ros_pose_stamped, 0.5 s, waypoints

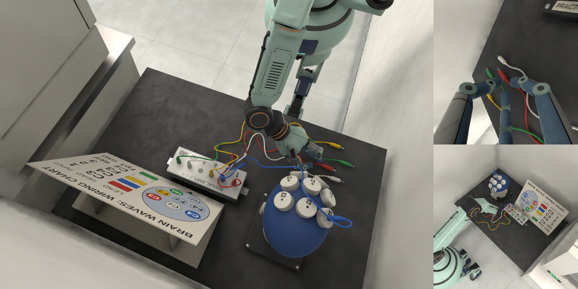R 495 177 51, -2 78 -63, 0 -63 -78, 19, tips 0 -18 147, 15 9 147, -16 9 146. Base. Camera 897 37 839, -39 -17 -91, -39 92 -1
pose: {position: {x: 0.4947, y: 0.1767, z: 0.0509}, orientation: {x: -0.903, y: -0.005, z: 0.008, w: 0.429}}
gripper: {position: 0.0195}
thumb: {thumb_x: 0.0000, thumb_y: -0.0178, thumb_z: 0.1467}
index: {index_x: 0.0153, index_y: 0.0086, index_z: 0.1469}
middle: {middle_x: -0.0155, middle_y: 0.0087, middle_z: 0.1464}
base: {forward: 0.0000, left: 0.0000, turn_left: 0.000}

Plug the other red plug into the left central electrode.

pose: {position: {x: 0.4812, y: 0.2093, z: 0.0286}, orientation: {x: -0.906, y: 0.016, z: -0.011, w: 0.422}}
gripper: {position: 0.0193}
thumb: {thumb_x: 0.0000, thumb_y: -0.0181, thumb_z: 0.1468}
index: {index_x: 0.0156, index_y: 0.0088, index_z: 0.1467}
middle: {middle_x: -0.0157, middle_y: 0.0088, middle_z: 0.1467}
